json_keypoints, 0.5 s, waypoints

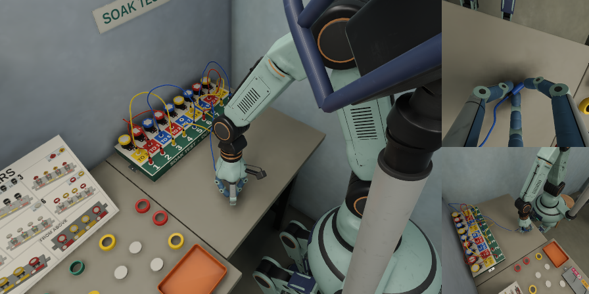R 282 124 18, -14 16 -98, 31 94 11, 18, tips 0 -13 147, 22 13 145, -11 8 146. Base. Camera -3 489 781, 43 -49 -76, -77 -64 -3
{"arm": {"points": [298.8, 104.7, 135.0, 275.8, 106.4, 15.7, 287.7, 142.5, 20.1], "thumb": [0.0, -12.7, 147.3], "index": [21.9, 12.8, 145.5], "middle": [-11.0, 7.6, 146.0]}, "base": [0.0, 0.0, 0.000]}

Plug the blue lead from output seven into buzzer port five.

{"arm": {"points": [329.1, 71.5, 119.0, 276.1, 105.1, 14.7, 290.9, 140.8, 26.5], "thumb": [0.0, -15.6, 145.3], "index": [21.8, 12.6, 146.7], "middle": [-13.2, 4.8, 147.7]}, "base": [-0.1, 0.0, 0.000]}
